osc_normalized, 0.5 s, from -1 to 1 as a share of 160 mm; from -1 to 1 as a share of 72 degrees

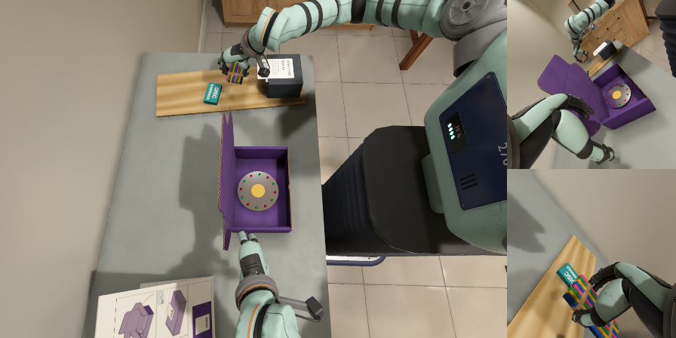R 512 -337 923, -2 -14 -99, 99 -17 0, 43, tips 13 11 105, 18 66 105, 4 66 105. L 443 180 993, 0 0 -100, -34 94 0, 60, tips 13 -3 105, 18 -75 105, 4 -76 105. Base. Camera 445 182 1533, 1 -33 -94, -100 -3 0

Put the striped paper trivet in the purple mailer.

[-0.373, 0.223, 0.086, 0.003, 0.002, 0.370, 0.32, 0.000, 0.000, 0.000, 0.000, 0.000, 0.000, 0.000, 0.000, 0.000, -0.002, 0.000, 0.001, 0.000, 0.000, 0.000, -0.50, 0.000, 0.000, 0.000, 0.000, 0.000, 0.000, 0.000, 0.000, 0.000, 0.000, 0.000, 0.000]
